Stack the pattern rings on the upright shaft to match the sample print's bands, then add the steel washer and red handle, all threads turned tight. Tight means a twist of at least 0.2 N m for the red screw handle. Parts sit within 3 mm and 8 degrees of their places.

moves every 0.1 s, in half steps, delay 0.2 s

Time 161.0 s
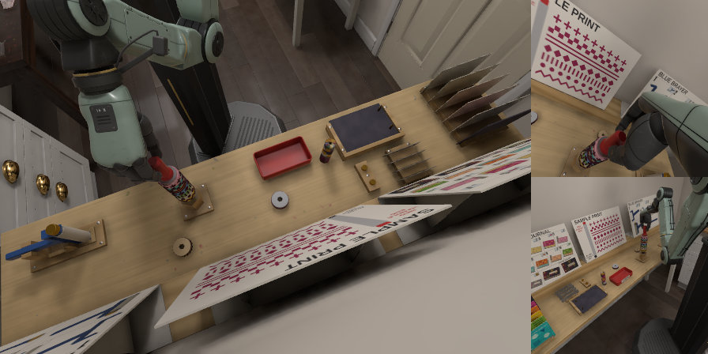C569 R441616303500600500509500400015t519531649i521578651m508553585r487549576e454620390

Rt484509500i514491500
Rt492509499i508491499
Rt501510499i500491498
Rt507510499i495491498
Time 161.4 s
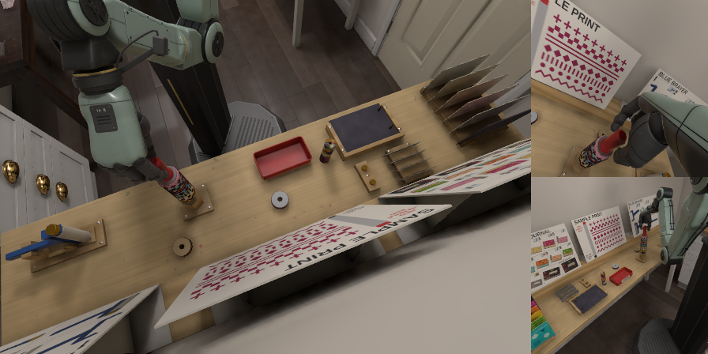C569 R441616303500600500509500400011t504534649i536574651m508553585r487549576e454620390

Rt508509499i494491498
Rt507504500i495495499
Rt508503500
Rt509502500i495496498
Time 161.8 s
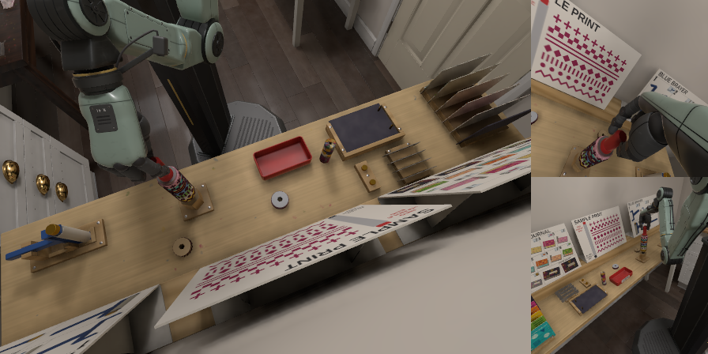C569 R441616303500600500509500400000t504543648i536567650m508553585r487549576e454620390

Rt510503499i494497498
Rt511503499i493496498
Rt512504498i493496497
Rt511506498i493494497
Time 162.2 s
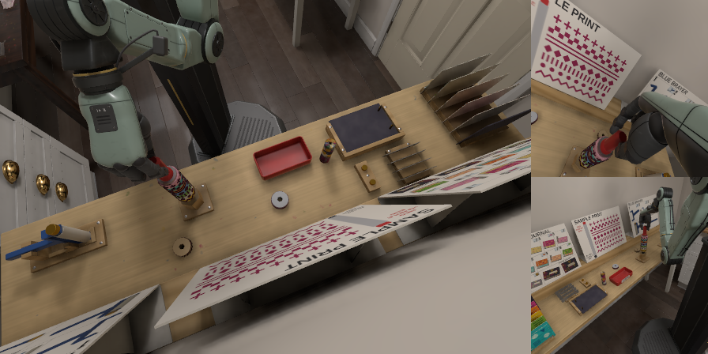C569 R441616303500600500509500400003t507539649i532570651m508553585r487549576e454620390

Rt510508498i494493498
Rt508509498
Rt503498500i498502500
Rt501495500i500505500
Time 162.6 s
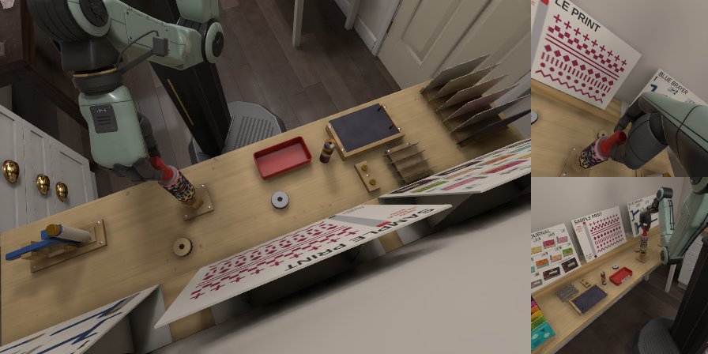C569 R441616303500600500509500400010t516534649i523575651m508553585r487549576e454620390

R500500500t498496500i502504500
Rt492498500i507502500
Rt486504500i513496500
Rt484508500i515492500
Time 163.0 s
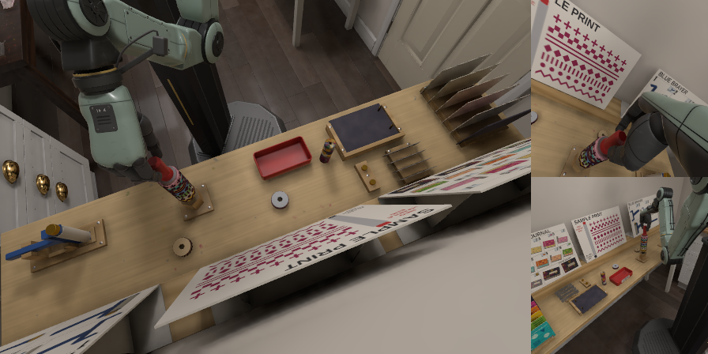C569 R441616303500600500509500400016t519530649i521579651m508553585r487549576e454620390

Rt489509499i511491499
Rt497509500i503492499
Rt505510499i497491498
Rt508510499i494490498
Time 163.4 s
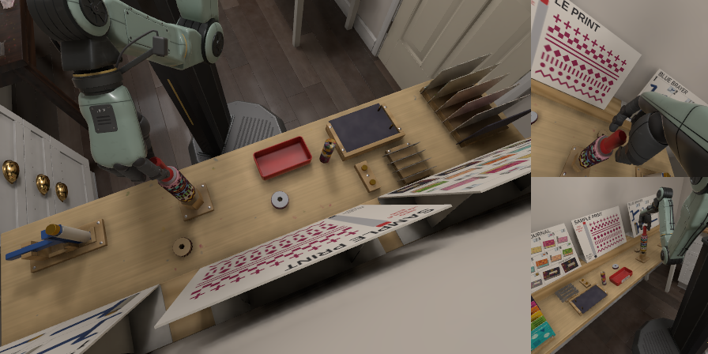C569 R441616303500600500509500400007t502536649i538572651m508553585r487549576e454620390

Rt508505500i495494499
Ri495495498
Rt509503500i495496498
Rt510503499i494496497
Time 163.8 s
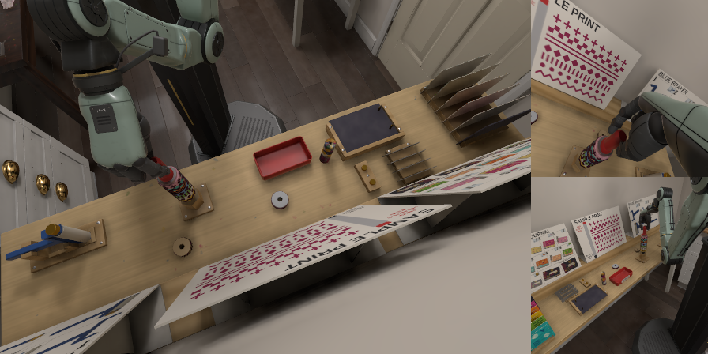C569 R441616303500600500509500400000t504542649i536568651m508553585r487549576e454620390

Rt511503498i493496497
Rt512504498i493495497
Rt511505498i493495498
Rt511507498i494493498
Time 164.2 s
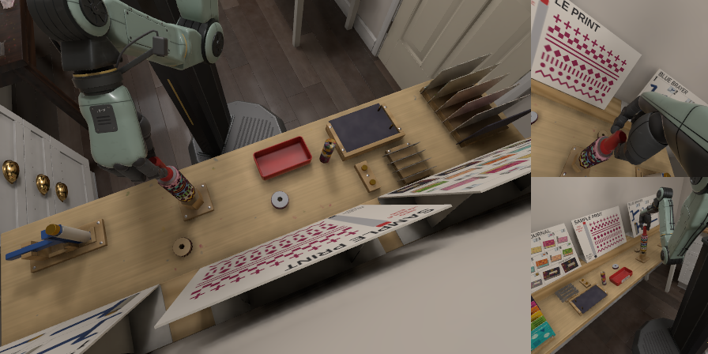C569 R441616303500600500509500400005t509538649i531571650m508553585r487549576e454620390

Ri496493498
Rt504499500i497502500
Rt502496500i499504500
Rt500496500i500505500
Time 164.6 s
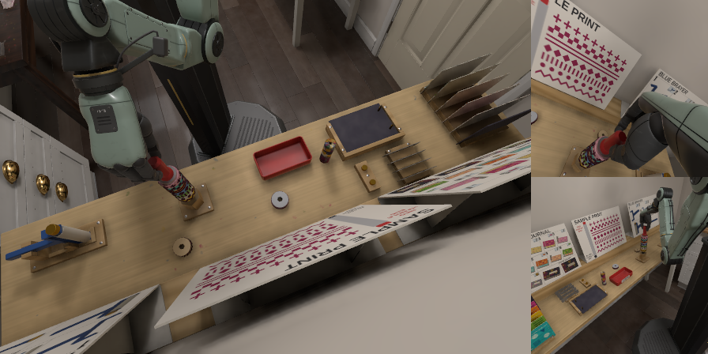C569 R441616303500600500509500400011t518534649i522575651m508553585r487549576e454620390

Rt495497500i505503500
Rt488502500i511499500
Rt484507500i516494500
Rt486509500i514491500
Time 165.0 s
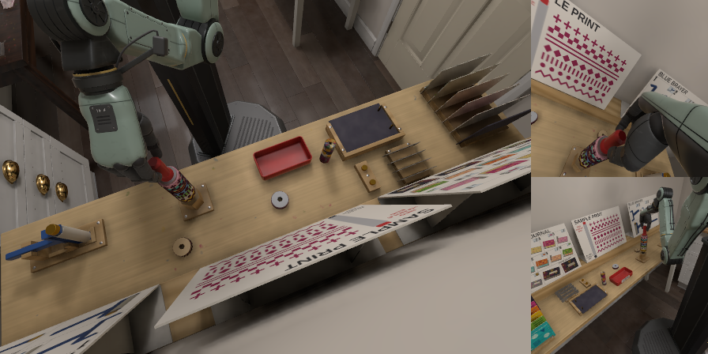C569 R441616303500600500509500400017t518530649i522579651m508553585r487549576e454620390

Rt494509499i506491499
Rt502509499i498491498
Rt507510499i494490498
Rt508506501
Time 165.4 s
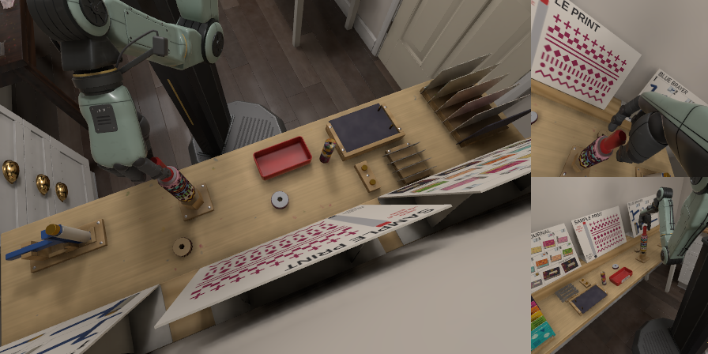C569 R441616303500600500509500400005t501538649i539571651m508553585r487549576e454620390

Rt508504500i496494499
Rt508503500i495496498
Rt509503499i494496498
Rt510503499i493497498
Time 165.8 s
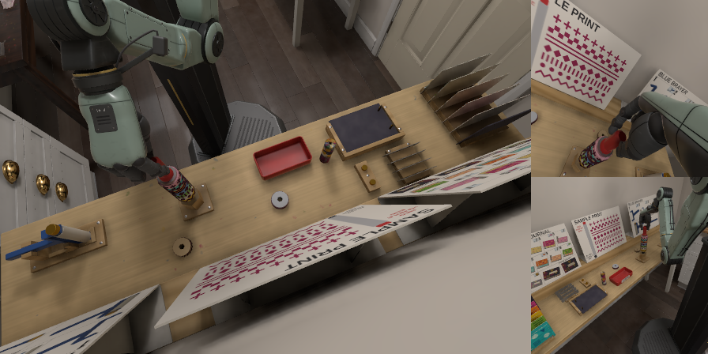C569 R441616303500600500509500400000t505542649i536567651m508553585r487549576e454620389

Rt511504498i493496497
Rt512505498i493495497
Rt512506498i494494498
Rt511508498i495493498
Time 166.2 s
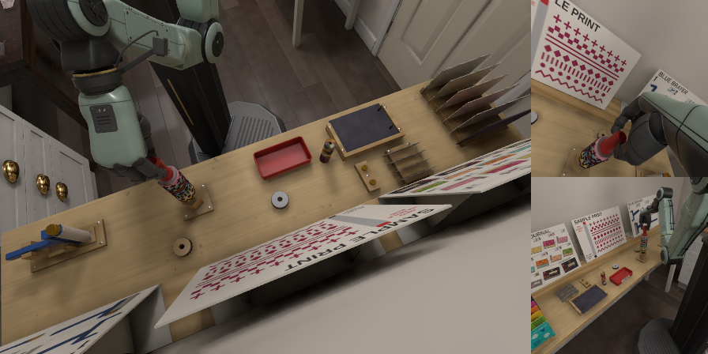C569 R441616303500600500509500400006t509537649i529572651m508553585r487549576e454620390

Rt506499500i496501500
Rt503497500i498503500
Rt502495500i499505500
Rt498497500i502503500
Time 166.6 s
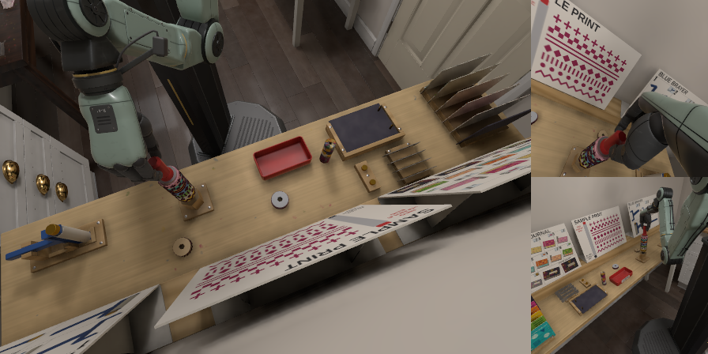C569 R441616303500600500510500400011t518534649i522575651m508553585r487549576e454620390

Rt491500500i509500500
R500500500t485505500i515495500
Rt484509500i515492500
Rt490509499i509492499
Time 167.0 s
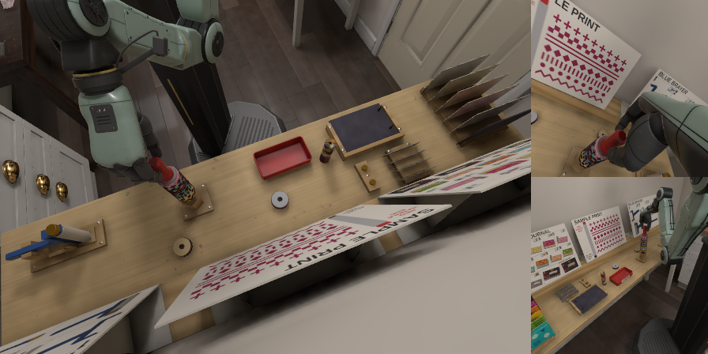C569 R441616303500600500509500400017t516530649i524579651m508553585r487549576e454620390

Rt499509500i501491499
Rt506510499i496490498
Rt508509499i494490498
Rt508505500i495494499
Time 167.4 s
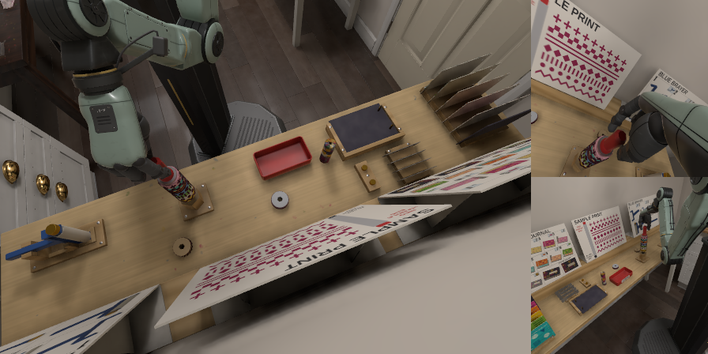C569 R441616303500600500509500400003t501539649i539570650m508553585r487549576e454620390

Rt508503500i495495498
Rt509503500i495496498
Rt511503499i494496497
Rt512503498i493496497
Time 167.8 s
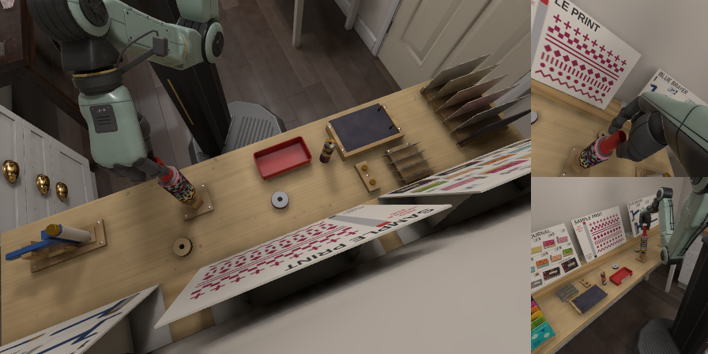C569 R441616303500600500509500400000t504541649i535568651m508553585r487549576e454620390

Rt513504498i492496497
Rt513505499i492495498
Rt513507499i494494498
Ri496493498
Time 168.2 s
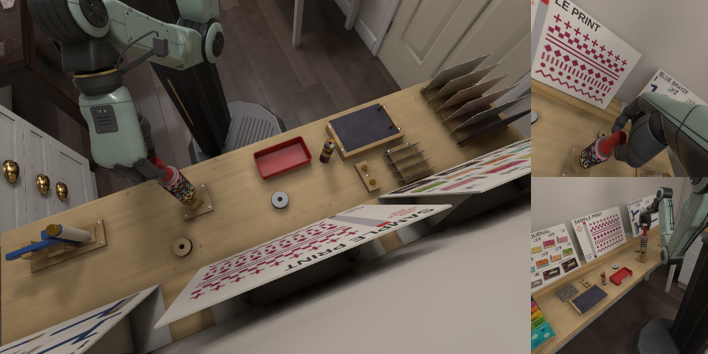C569 R441616303500600500510500400008t510536648i527573650m508553585r487549576e454620390

Rt508505499i498494498
Rt506499499i498500499
Rt506494500i499505500
hold
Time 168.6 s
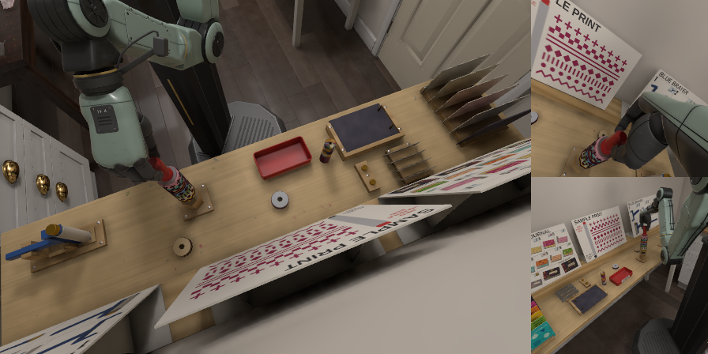C569 R441616303500600500510500400010t514535648i522575651m508553585r487549576e454620390

hold
hold
hold
hold
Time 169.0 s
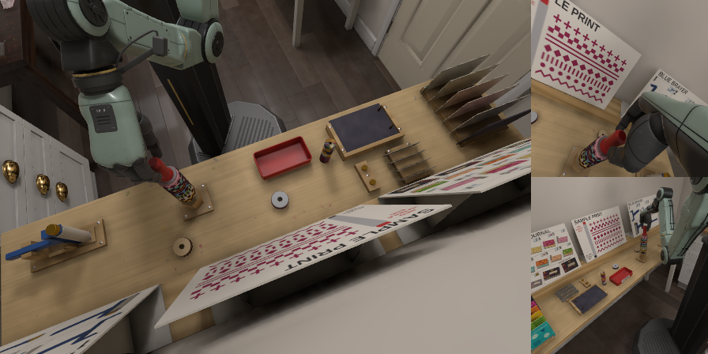C569 R440616303500600500509500400018t519529648i521580651m508553585r487549576e454620390

Rt500501500i499501500m500500502r500500501
Ri499502499m500499504r500499504
Rm500499504
Rt500502500i500495500m500500503
Rt500504500i500496500
Rt500504500
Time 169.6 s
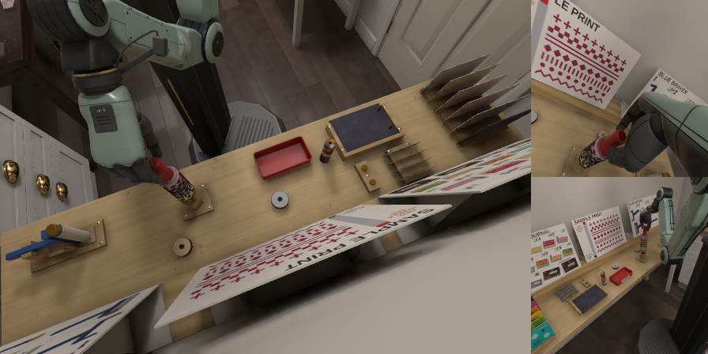C569 R440616303500600500509500400017t519530648i520581650m508552588r487548579e454620390

Rt500504500i501495500
Rt500504500i500499500
Rt500503499i500496499
Rt501515496i502484495m500500497r500500497
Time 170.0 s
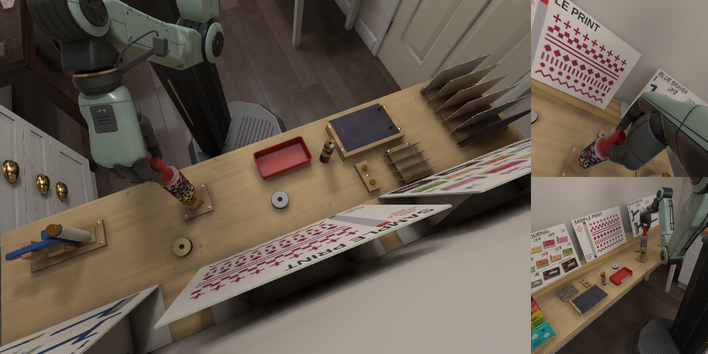C569 R441616303500600500509500400012t520533649i521577650m508553590r487548580e454620390

Rt503527491i505472489m500499496r500500496
R500500500500502500500t503532488i506469486
R500500500500508500500t503533488i506468487m500500496r500500496
R500498502500514500500i506469487m500500496
R500498502500522500500m500500496r500500497
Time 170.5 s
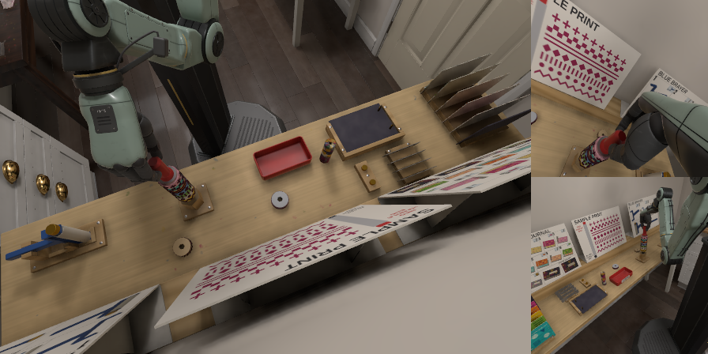C569 R440616303500600500508500400008t520535648i521575649m508552586r487548576e454620390

R500500500500526500500t505532488m500500496r500501497
R500500500500528500500
R500500500500528500500t508532488m500500496r500501497
R498500502500528502500
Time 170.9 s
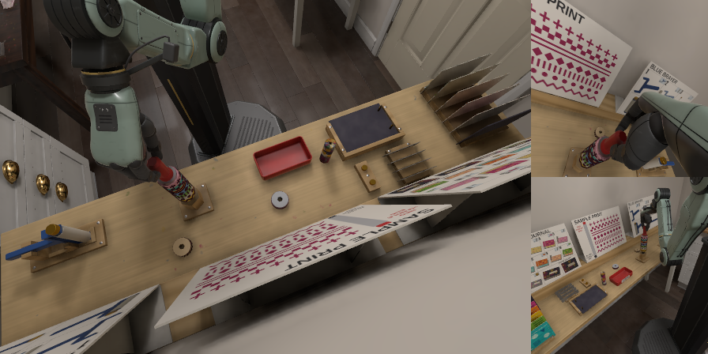C569 R441616303501600500491500400008t516536648i521575650m508552581r487549572e456621391

R498498502500530502500t511532488m500501497r500501497
R498498502500530500500
R498500502500528500500
R496500503500528502500t513532488m500501499r500501499
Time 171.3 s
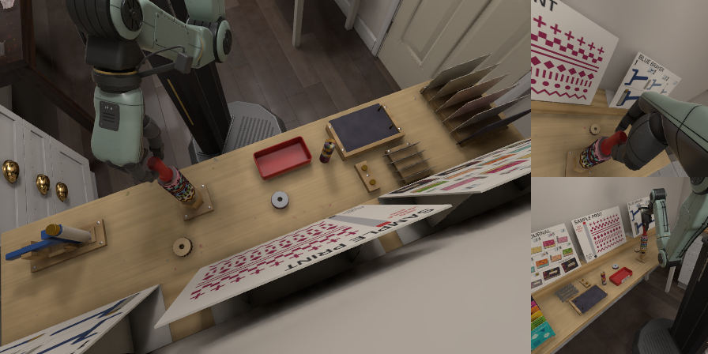C569 R441616303500600500469500405008t514536648i521574650m508553577r487550569e459621391

R498498502500530502500
R498498502500530500500
R496500503500528500500
R496498503502522502500t516533488
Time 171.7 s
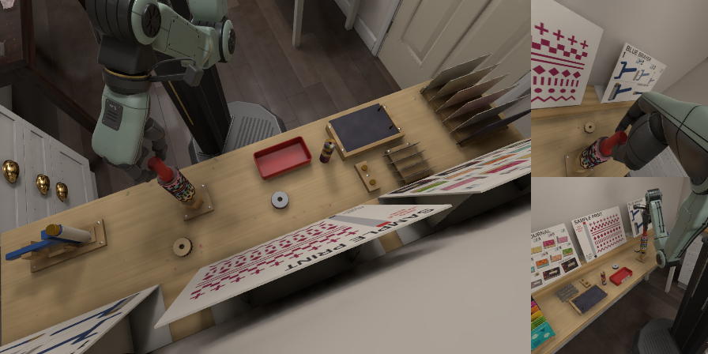C569 R441616303501600499448500415009t513536648i521574650m508554576r487551567e462621390

R497498505502516502500
hold
Rt518533488i506471488
hold
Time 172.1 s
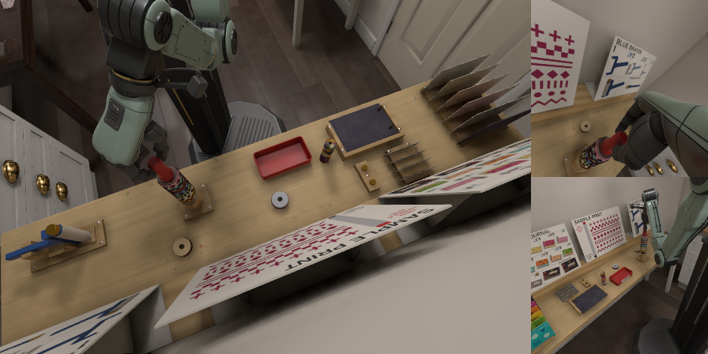C569 R441616303500600500439500421009t512536648i521574650m508554576r487551567e463621389

Rt519534487
R498498502500500500500
hold
hold
Rt520534487i505471488
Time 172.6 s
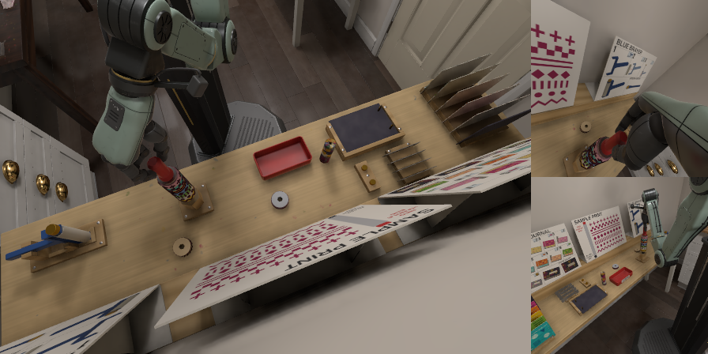C569 R441616303500600499440500420009t513536648i521574650m508554576r487551567e463621389

Rt514524493i503479493
Rt503507499i498493498
R504500497t495499500i492500500
Rt498499500i498500500
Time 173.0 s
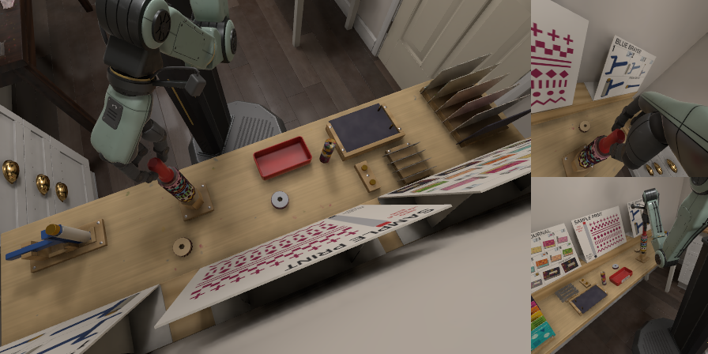C569 R440616304500600499439500421009t517536648i527575650m508554576r487551567e463621390

Rt500499499i499501499
Ri499501499
Rt501497499i498503499
Rt503494501i497507500m500499504r500499504
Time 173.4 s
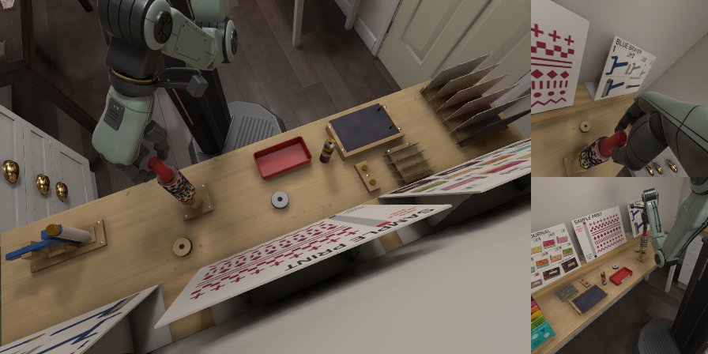C569 R440616303500600500439500421013t512533648i522577650m508554576r487551567e463621389

Rt505495501i497507500m500498508r500499506
Rt505498501i499504500m500498509r500499508
Rt504500500m500498505r500499507
Ri500499500m500499504r500499506
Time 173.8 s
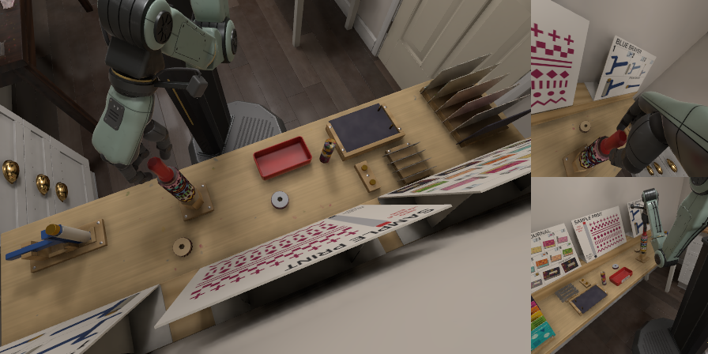C569 R441616303500600500439500421020t516529648i520584650m508552582r487550572e463621389

Rm500500503r500499504
Rm499501504r500499502
hold
R498498502498502498500t501497500i500503500
